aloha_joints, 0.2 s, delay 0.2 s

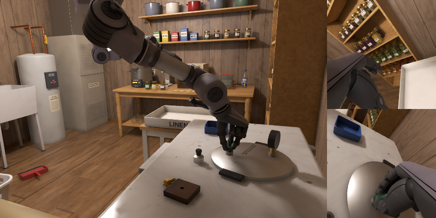R joints -26 39 88 57 -28 -28, 303 -487 910, 0 -1 -100, 97 23 -1, 10, tips 16 34 124, 21 58 125, 5 61 125, -12 43 55, -28 40 51. L joints -6 19 115 22 -58 -7, 487 327 1105, 22 1 -98, -95 24 -21, 96, tips 15 12 123, 26 -105 124, 5 -106 125, -16 -106 122, -40 -102 103. Torso joints 715. Base. Camera -149 -1054 1210, 36 90 -24, 92 -38 -3
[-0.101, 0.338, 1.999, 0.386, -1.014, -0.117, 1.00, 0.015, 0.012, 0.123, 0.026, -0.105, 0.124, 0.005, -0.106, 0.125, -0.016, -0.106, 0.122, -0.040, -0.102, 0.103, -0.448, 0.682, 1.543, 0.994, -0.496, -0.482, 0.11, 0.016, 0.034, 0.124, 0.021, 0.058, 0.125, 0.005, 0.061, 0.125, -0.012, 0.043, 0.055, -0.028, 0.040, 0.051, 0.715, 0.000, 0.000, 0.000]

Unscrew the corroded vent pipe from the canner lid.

[-0.100, 0.339, 2.000, 0.386, -1.015, -0.117, 1.00, 0.015, 0.012, 0.123, 0.026, -0.105, 0.124, 0.005, -0.106, 0.125, -0.016, -0.106, 0.122, -0.040, -0.102, 0.103, -0.220, 0.758, 1.293, 1.532, -0.990, -1.502, 0.00, 0.016, 0.047, 0.120, 0.021, 0.053, 0.123, 0.005, 0.054, 0.123, -0.012, 0.043, 0.056, -0.027, 0.040, 0.051, 0.715, 0.000, 0.000, 0.000]
